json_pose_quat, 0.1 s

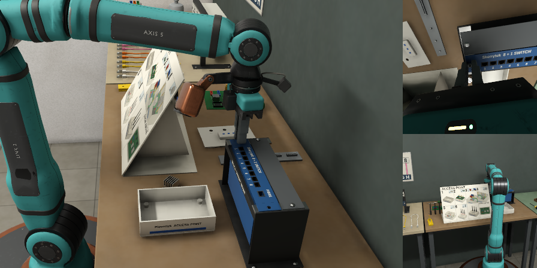R 489 216 150, 1 -1 -100, 73 -69 1, 9. Base. Camera 847 -574 660, -43 74 -51, 85 53 5
{"arm": {"position": [0.489, 0.216, 0.150], "rotation": [0.004, 0.919, 0.395, 0.001], "gripper": 0.009}, "base": [0.000, 0.000, 0.000]}

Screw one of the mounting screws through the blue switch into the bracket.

{"arm": {"position": [0.489, 0.215, 0.152], "rotation": [0.005, 0.918, 0.397, 0.001], "gripper": 0.001}}
